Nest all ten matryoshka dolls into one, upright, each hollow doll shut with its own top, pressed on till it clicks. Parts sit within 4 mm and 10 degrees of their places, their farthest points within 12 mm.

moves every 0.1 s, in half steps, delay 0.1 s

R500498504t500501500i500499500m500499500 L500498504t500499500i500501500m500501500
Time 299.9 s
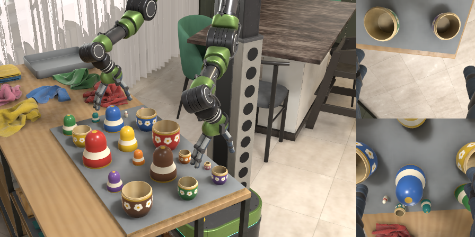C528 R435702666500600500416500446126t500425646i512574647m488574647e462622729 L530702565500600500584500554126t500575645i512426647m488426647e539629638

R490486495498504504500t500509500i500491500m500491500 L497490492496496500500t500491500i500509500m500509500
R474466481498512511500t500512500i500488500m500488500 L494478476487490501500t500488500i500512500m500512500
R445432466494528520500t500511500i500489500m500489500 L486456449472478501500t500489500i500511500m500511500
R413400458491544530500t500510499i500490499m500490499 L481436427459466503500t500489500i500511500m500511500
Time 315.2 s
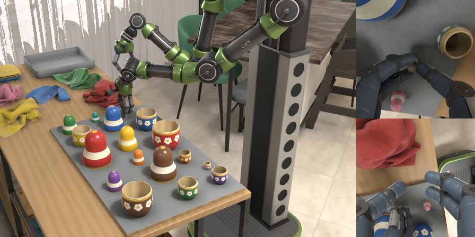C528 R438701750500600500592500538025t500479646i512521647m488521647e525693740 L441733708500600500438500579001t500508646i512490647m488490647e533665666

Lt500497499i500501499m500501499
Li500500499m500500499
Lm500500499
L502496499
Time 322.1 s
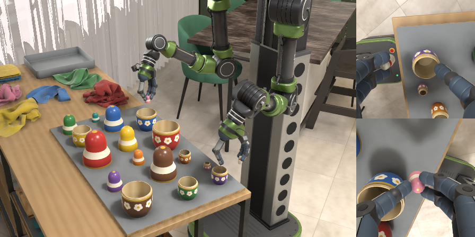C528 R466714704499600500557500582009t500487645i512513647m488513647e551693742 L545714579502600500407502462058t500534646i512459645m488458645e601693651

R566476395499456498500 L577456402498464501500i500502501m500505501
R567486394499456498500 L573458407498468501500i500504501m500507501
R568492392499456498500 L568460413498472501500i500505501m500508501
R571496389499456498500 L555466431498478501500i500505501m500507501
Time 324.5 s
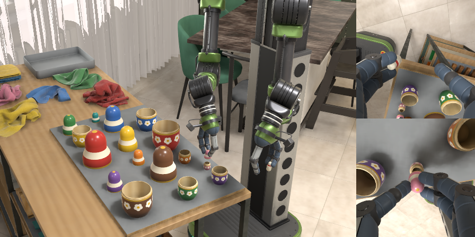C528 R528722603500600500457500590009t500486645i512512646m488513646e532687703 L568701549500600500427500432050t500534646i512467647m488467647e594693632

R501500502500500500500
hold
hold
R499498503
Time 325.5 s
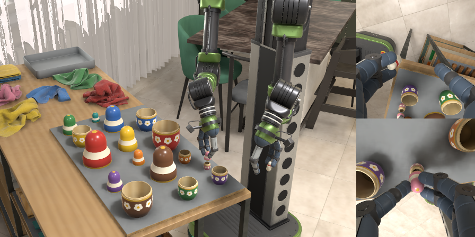C528 R528723603500600500457500590009t500486645i512512646m488513646e532687703 L568701549500600500427500432051t500534646i512467647m488467647e594693632

hold
hold
R488486510500502500500 L489502516499506498500
R473476520500504500500 L477508531498514497500i500499499
R447464536500508500500 L461516554497524495500
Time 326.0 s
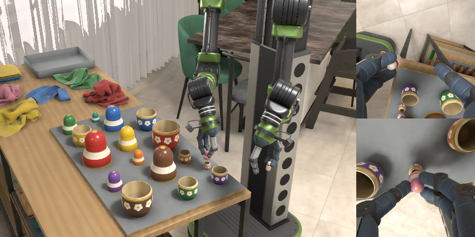C528 R527722604500600500457500590009t500486645i512512646m488513646e532687703 L567701550500600500426500433051t500534646i512467647m488467647e594693632

R427462550500510500500 L448522567498532494500
R409456561500514500500 L441526579497540492500i500499500
R398454566500516500500 L436526582499544491500
R393452570500520500500 L436528585499544491500
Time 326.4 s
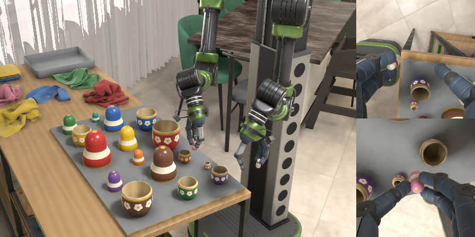C528 R514715612500600500463500593009t500486645i512512646m488513646e530688706 L558705561505600498414503449051t500534646i512466646m488467647e595694640

R393452570500520500500 L437528583501544490500t500496500i500503501m500504500
R398454566500520500500 L439528582501546490500t500488500i500511501m500512500
R404458562501518502500 L440528580502546492500t500488500i500511501m500512500
R424464552501514502500i500495498m500493497 L440528580502546492500t500489500i500512500m500512500
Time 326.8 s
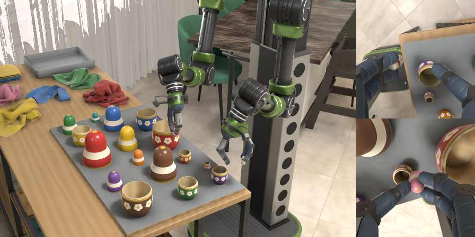C528 R496708623501600499474501597009t500486645i512512646m488513646e525689711 L547710575510599496404509473039t500528646i512472647m488472647e598694646

R442472540501512502500 L440526577503544491500t500500499i500499499m500499499
R466484525 L442526576503544491500t500500499i500499499m500499499
L442526576503544491500t500490497i500507498m500508498
R496496505 L442526576505544490500
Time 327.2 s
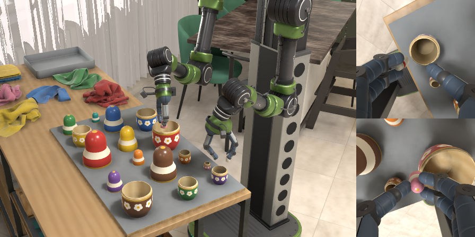C528 R486703629500600500480500598009t500486645i512513646m488512646e522689712 L537715588515599494401515499030t500523645i512476646m488476646e600694648

L444526575505544490500
R501498502 L446528571506542491500
L450530566506540491500t500506503i500497502m500497502
L460534552506530494500t500507503
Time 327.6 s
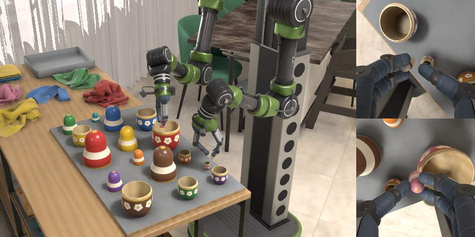C528 R486703629500600500481500598009t500486645i512513646m488512646e522689712 L528720600519598492405521524010t500512643i512485645m488485645e599694646

L475536538504522495500i500495502m500496502
L487528520i500497502m500497501
hold
Lm500499500
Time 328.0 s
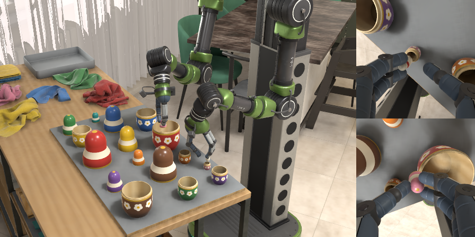C528 R486703629500600500481500598009t500486645i512513646m488512646e522689712 L523725606521597491410523536021t500519646i512481647m488481647e598694645

hold
Li500500499m500501500
Lm500502499
Rt500509496 Li500500499
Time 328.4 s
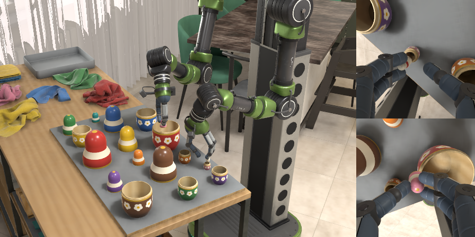C528 R486703629500600500481500598009t500486645i512513646m488512646e522689712 L523725606521597491410523536022t500519646i512481648m488480647e598694645

Lm500502499
R503500501
Li500500499
Li500501500m500502499
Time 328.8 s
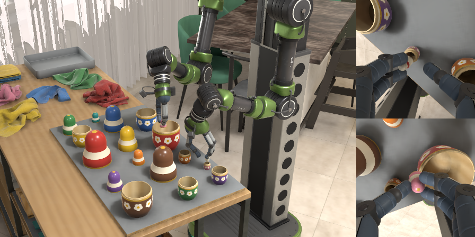C528 R486703629500600500481500598009t500487645i512513646m488513646e522689712 L523725606521597492410523536021t500519646i512482647m488481647e598694645

Li500500501
Li500500501
Lm500501500
Li500499500
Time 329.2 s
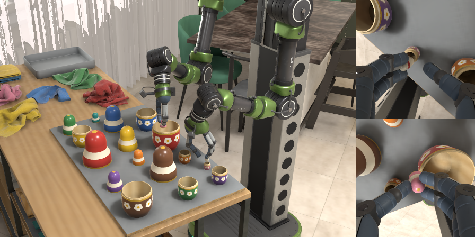C528 R486703629500600500481500598009t500487645i512513646m488513646e522689712 L523725606521597492410523536020t500519646i512483647m488482646e598694645

hold
L503502501499500498500
Rt500507498i500493498 L503508501497500495500
L503512501497500492500
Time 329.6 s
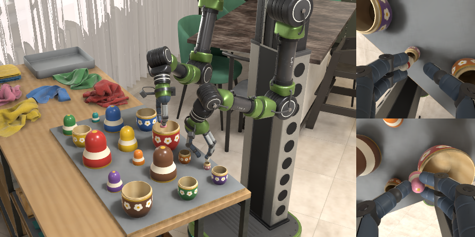C528 R486703629500600500481500598009t500487645i512513646m488513646e522689712 L523726606522597491410523536020t500519646i512482647m488482646e598694645

L501516502
L501518502m500501500
L501520502
L503518501i500498500
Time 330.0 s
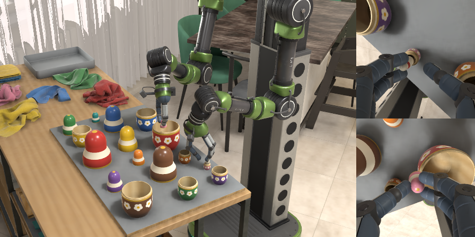C528 R486703629500600500481500598009t500487645i512513646m488513646e522689712 L523728605525596490411526536020t500519646i512482647m488482646e598694645

L503518501
L503514501
L503512501
L503510501
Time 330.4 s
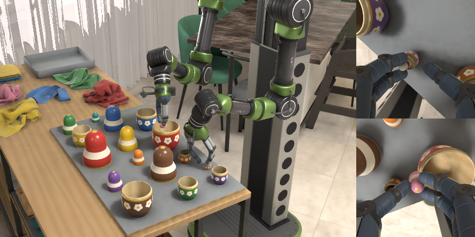C528 R486703629500600500481500598009t500487645i512513646m488513646e522689712 L524732605525596490411527536020t500519646i512481646m488482647e599694645

L503510501
L504512502i500499501
L504514502m500499501
L506514501502500506500
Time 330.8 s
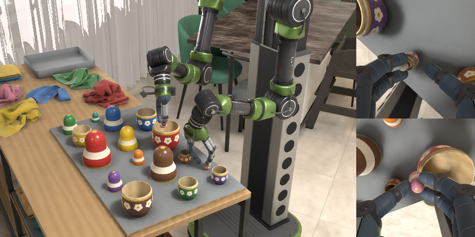C528 R486703629500600500481500598009t500487645i512513646m488513646e522689712 L524732605525596490411527536020t500519646i512482646m488483646e599694645

L507512500505500516500i500500501
L509510499510500522500m500499502
L509510499513500527500
L509510499514500529500
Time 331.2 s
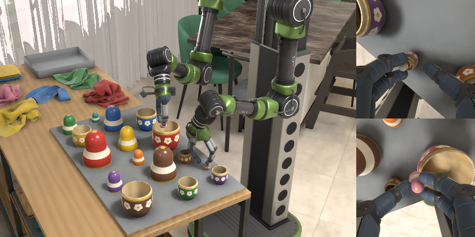C528 R486703629500600500481500598009t500487645i512513646m488513646e522689712 L524732605517598493409519537020t500519646i512482646m488483646e601694647

L509510499512500530500
L509510499512500530500i500500502m500498502
L509510499512500530500
L509510499513500532500m500497503
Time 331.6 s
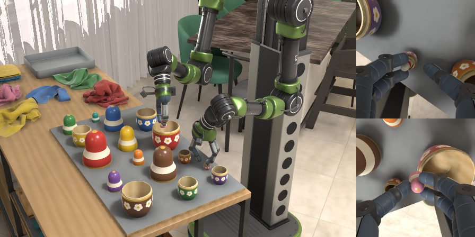C528 R487703629500600500480500598009t500487645i512513646m488513646e522689712 L524731605501600499407501537019t500519646i512483646m488484646e605693651

L507510500513500532500m500496503
L507510500512500530500i500498502m500495503
L507510500512500530500m500494502
L507510500512500530500i500497502
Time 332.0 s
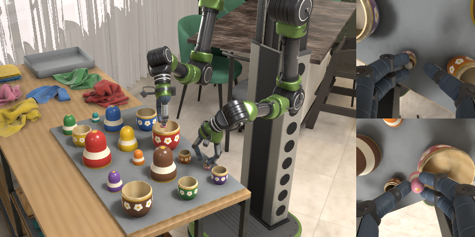C528 R487703629500600500480500598009t500487645i512513646m488513646e522689712 L525730604486599505408485537018t500519646i512484646m488485646e608692656

L506510501512500530500m500493502
L506510501511502524500i500496503m500492503
L501510502508502516500m500491503
Li500495503
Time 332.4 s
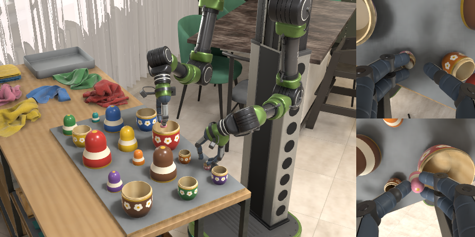C528 R487703629500600500481500598009t500487645i512513646m488513646e522689712 L526730604469594512413467536018t500519646i512484646m488485646e609692661

L499512503502500503500m500490503
Li500494502m500490502
hold
L498512504m500489502
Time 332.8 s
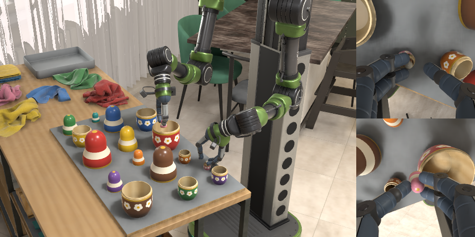C528 R486703629500600500481500598009t500487645i512513646m488513646e522689712 L526730604467594513413465535018t500519646i512484646m488484646e608691661

L499506503
L500498504i500493503m500489503
L502492503m500489503
L502484503
L506476501498500494500
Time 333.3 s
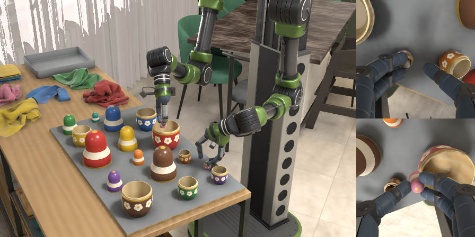C528 R486704629500600500481500598009t500487645i512513646m488513646e522689712 L526729604467594513413465535023t500519646i512480648m488479648e609692661

L506468498496500491500i500498500m500496501
L511462491498494489500i500503499m500505499
R504500500 L517460479501486490500i500505498m500508498
R516506492500496500500 L529464464505476490500m500508498
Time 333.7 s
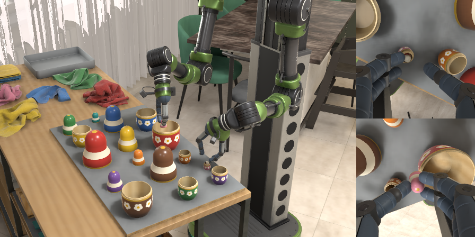C528 R486703629500600500481500598009t500487645i512513646m488513646e522689712 L527724603471595511411469534025t500519646i512478648m488475649e608692660

R534514483500492500500 L539468451504468488500t500504500i500499499m500501499
R558526467502486499500 L547470441506462487500t500513500i500489499m500490499
R578536454503482501500 L551472436505460485500t500515500i500486500m500486500
R593542442503478501500 L552472433505458485500
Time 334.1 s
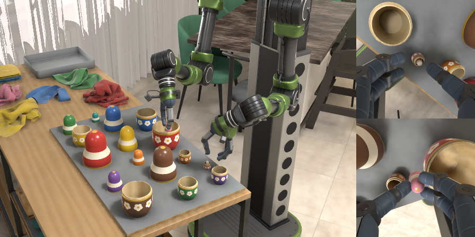C528 R493706625500600500475500597009t500487645i512513646m488513646e523689711 L534718595476597510405475516033t500526646i512476647m488476647e605692659

R602546436503476501500 L554472432505456485500m500494500
R606548436502476499500 L554470432505456485500
R606548436502478499500 L555470431503456486500
R603546438502480499500 L554470429500456486500
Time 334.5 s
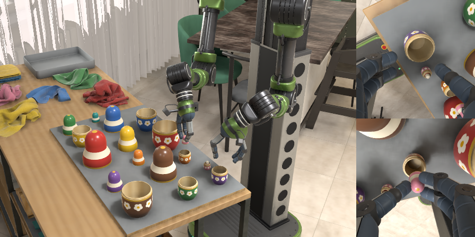C528 R509714614499600503462497593009t500487645i512513646m488513646e527688707 L543714583482598508402483491050t500534646i512468647m488467647e602693655

R595544444502480499500 L554470429500456486500
R578534454502484499500 L556470428500456486500
R559526466502488499500 L556468428500456486500
R536514482 L558468427499456487500
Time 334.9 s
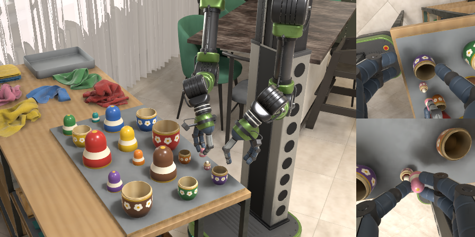C528 R525721605499600505453496588009t500487645i512513646m488513646e531686701 L552709570488599505407491466050t500535646i512467647m488467647e598694648

L559468426497456485500
L558468427496458486500
L555470431497460488500
L546474442496468491500
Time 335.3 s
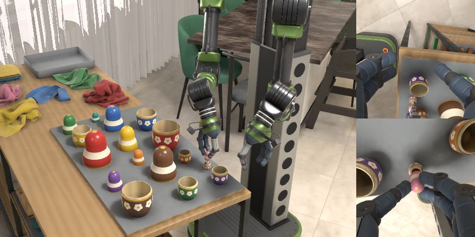C528 R528723603500600505451495587009t500487645i512513646m488513646e532685699 L562704557496600502418497443050t500535646i512467647m488467647e596694639

L536480456497476492500
L523486476498486494500
L511492491
L503496501499498498500
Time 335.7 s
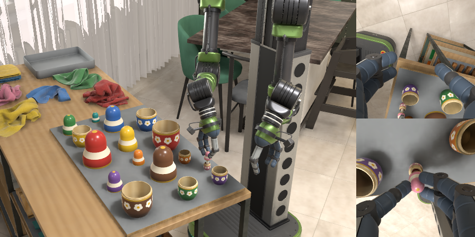C528 R528723603500600505451496587009t500487645i512513646m488513646e532686699 L568701550499600501426500433050t500535646i512467647m488467647e595693632

hold
hold
hold
R501506502494500499500
R499512503493500500500t500508496m500494498
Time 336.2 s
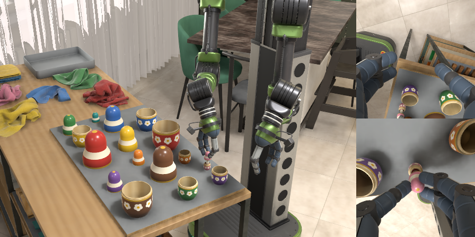C528 R528723603500600505451496587009t500487645i512513646m488513646e532686699 L568701549500600500427500432050t500535646i512467647m488467647e594693632

R499520503493500500500
R499526503
R501526502497500499500
R501526502
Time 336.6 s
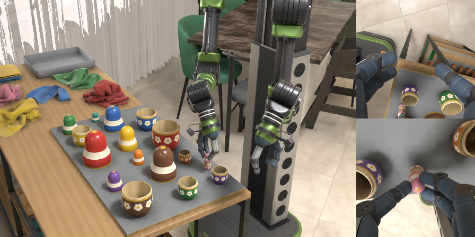C528 R528726603500600501451499587009t500487645i512513647m488513646e532687702 L568701549500600500427500432050t500535646i512467647m488467647e594693632

R501524502
R500526504
R500530504
R500536504
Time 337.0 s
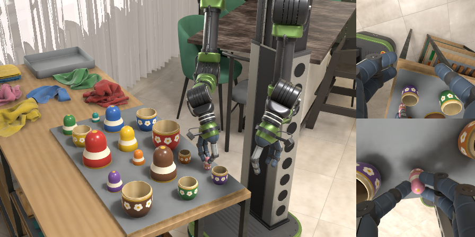C528 R528729603500600501451500587009t500487644i512513646m488513646e532687702 L568701549500600500427500432050t500535646i512467647m488467647e594693632

R500530504
R500522504
R500508507
R500490507
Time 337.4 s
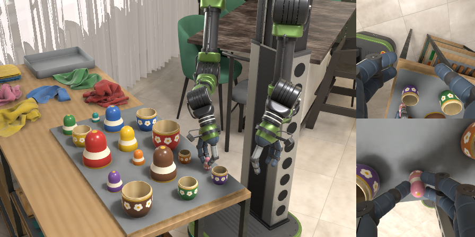C528 R528731603500600500451500587011t500487644i512515647m488515646e532687702 L568701550500600500427500432050t500535646i512467647m488467647e594693632

R498466508
R495440510
R484414520498504501500
R474402533498506501500
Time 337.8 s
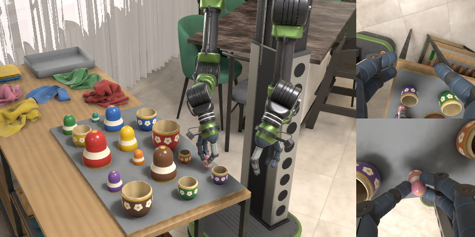C528 R527727603500600501451499587010t500487644i512514647m488514647e532687702 L568701549500600500427500432050t500535646i512467647m488467647e594693632

R457404552500512500500
R441414564500514500500
R427430578502520499500
R416444588502522499500
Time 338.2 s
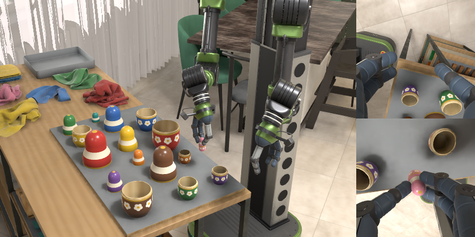C528 R521711610500600500456500590010t500487644i512514647m488514647e530688705 L568701549500600500427500432050t500535646i512467647m488467647e594693632

R412462595502526499500
R409474599500526500500
R409486602501530502500
R408492600501530502500
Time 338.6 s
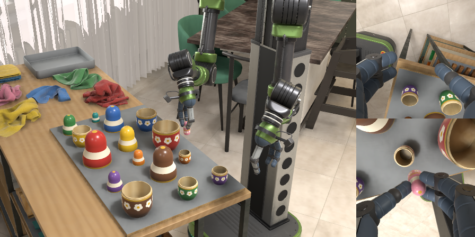C528 R508704623501600500467500594010t500487644i512514647m488514647e528690712 L568701549500600500427500432050t500535646i512467647m488467647e594693632

R408498600501532502500
R406502601501534502500
R406504601501536502500
R406504601503536501500
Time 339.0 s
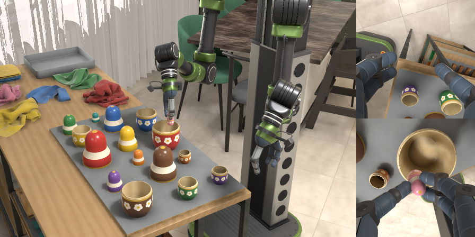C528 R493703640500600500484500599010t500487644i512514647m488514647e527692722 L568701549500600500427500432050t500535646i512467647m488467647e594693632

R408504600502536499500
R409506602500538500500
R409506602501538502500
R408506600501538502500
